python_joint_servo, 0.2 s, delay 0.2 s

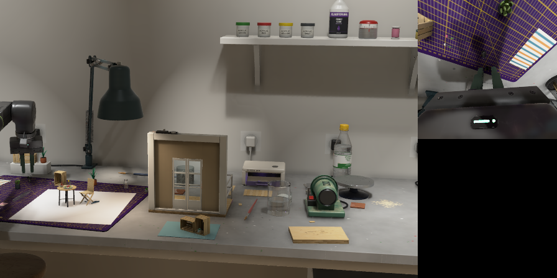R joints -19 63 25 3 79 -11, 809 206 45, 19 12 -97, -50 86 0, 18. Torso joints 237. Base. Camera -1122 -943 624, 95 23 -21, 24 -97 1
arm.servo_j([-0.340, 1.106, 0.430, 0.046, 1.383, -0.192])
arm.gripper.move(0.018)
torso.move(0.237)
base.move(0.000, 0.000, 0.000)

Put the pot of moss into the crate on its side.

arm.servo_j([-0.341, 1.112, 0.437, 0.046, 1.368, -0.191])
